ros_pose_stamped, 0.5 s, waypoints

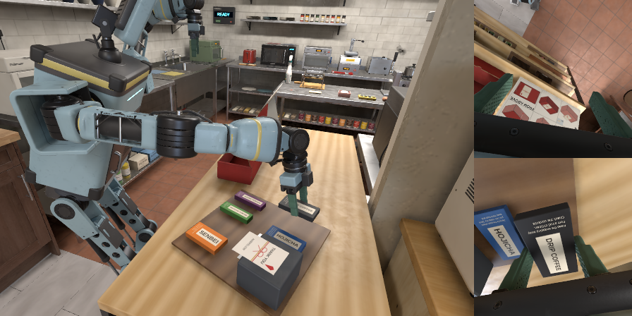R 693 -320 82, 20 -17 -96, 62 78 -1, 57. L 324 372 430, 0 0 -100, 0 100 0, 110. Base. Camera 461 -920 559, 6 88 -47, 100 -4 4
right_pose: {position: {x: 0.6928, y: -0.3198, z: 0.0821}, orientation: {x: 0.327, y: 0.935, z: -0.048, w: 0.126}}
right_gripper: {position: 0.0574}
left_pose: {position: {x: 0.3241, y: 0.3724, z: 0.4298}, orientation: {x: -0.001, y: 1.000, z: 0.000, w: 0.000}}
left_gripper: {position: 0.1100}
base: {forward: 0.0000, left: 0.0000, turn_left: 0.000}

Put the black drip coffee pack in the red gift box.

right_pose: {position: {x: 0.6014, y: -0.2705, z: 0.1131}, orientation: {x: 0.331, y: 0.934, z: -0.048, w: 0.124}}
right_gripper: {position: 0.0460}
left_pose: {position: {x: 0.3241, y: 0.3723, z: 0.4295}, orientation: {x: -0.001, y: 1.000, z: 0.000, w: 0.000}}
